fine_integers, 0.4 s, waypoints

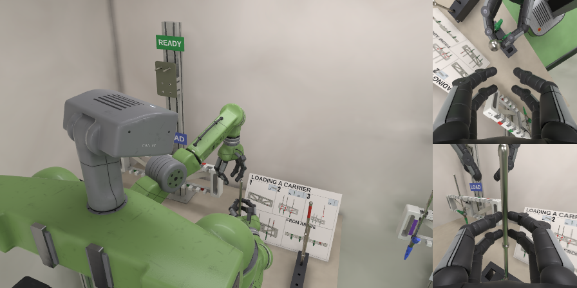R 593 -86 323, 86 51 0, 51 -86 0, 5, tips 18 -10 146, 18 11 146, -18 11 146, -18 -10 146. L 629 -28 413, 0 0 -100, -74 67 0, 27, tips 18 22 147, 18 -21 147, -18 -21 147, -18 21 147. Base. Camera -293 -333 1056, 83 33 -46, 38 -93 2
59348,-8560,32283,-19220,-5285,-19236,521,1845,-981,14608,1842,1141,14615,-1842,1126,14629,-1842,-996,14591,62865,-2795,41303,-12734,28696,28,2709,1848,2162,14726,1842,-2148,14704,-1842,-2130,14700,-1842,2089,14699,0,0,0

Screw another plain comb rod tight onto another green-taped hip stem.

59250,-8743,32201,-19226,-5275,-19220,0,1843,279,14035,1842,-819,13717,-1842,-845,13724,-1842,838,13716,61333,-5357,41025,-14809,27678,41,2685,1848,2159,14730,1842,-2138,14709,-1842,-2121,14705,-1842,2078,14704,8,10,1
